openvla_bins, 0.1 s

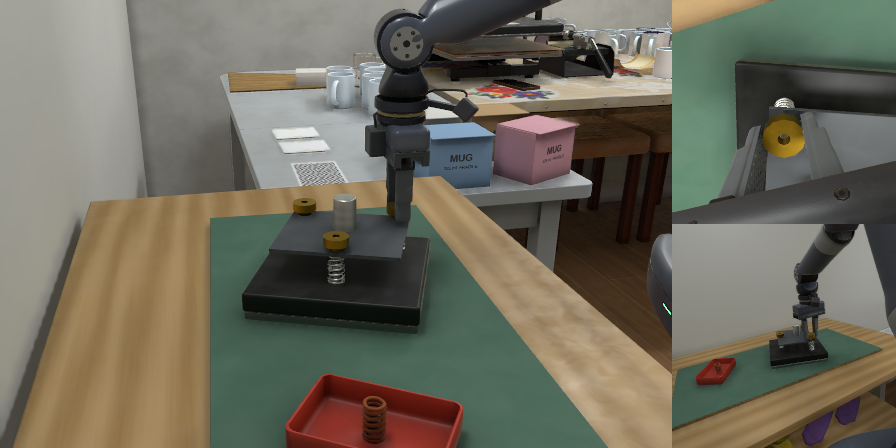R 86 -23 959, 1 93 37, 19 37 -91, 31. Base. Camera 444, 0 -93 -37

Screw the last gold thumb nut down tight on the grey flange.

128 128 128 128 128 128 2 128 128 128
